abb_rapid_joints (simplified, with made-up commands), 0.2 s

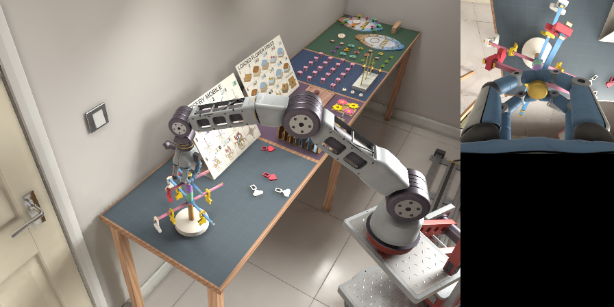R joints 40 49 60 0 71 105, 816 -461 1028, 0 0 -100, -82 -57 0, 0, tips 18 -6 130, 18 4 131, -18 5 131, -18 -5 131. Torso joints 441. Base. Camera 1164 559 2047, -34 -68 -64, -89 45 0
MoveAbsJ [40.0,49.4,59.9,-0.2,70.7,105.0], v10, fine, tool0;
g_MoveTo 0.0;
Set_thumb [18.3,-5.5,130.3];
Set_index [18.4,4.1,131.1];
Set_middle [-18.4,5.0,131.2];
Set_ring [-18.4,-4.7,130.9];
Set_torso [441.2];
Set_base [0.0,0.0,0.0];

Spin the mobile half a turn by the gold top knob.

MoveAbsJ [39.9,49.4,60.0,-0.2,70.6,104.9], v10, fine, tool0;
Set_thumb [18.3,9.3,118.4];
Set_index [18.4,-20.7,110.2];
Set_middle [-18.4,-19.9,110.3];
Set_ring [-18.4,20.1,110.8];
Set_base [-0.1,0.1,0.0];
